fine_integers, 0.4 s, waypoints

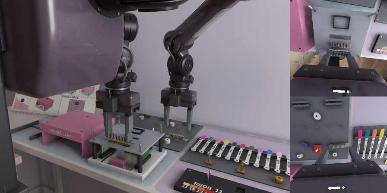R 490 -71 57, 0 0 -100, 10 -99 0, 67. L 245 -13 96, 0 0 -100, 10 -99 0, 52. Base. Camera -236 -415 375, 81 53 -27, 55 -83 1
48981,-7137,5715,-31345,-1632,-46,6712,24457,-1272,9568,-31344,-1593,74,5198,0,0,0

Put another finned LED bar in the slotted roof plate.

48993,-7137,5717,-31350,-1630,-47,6712,24425,-1264,9199,-31332,-1731,86,4231,-6,-9,3
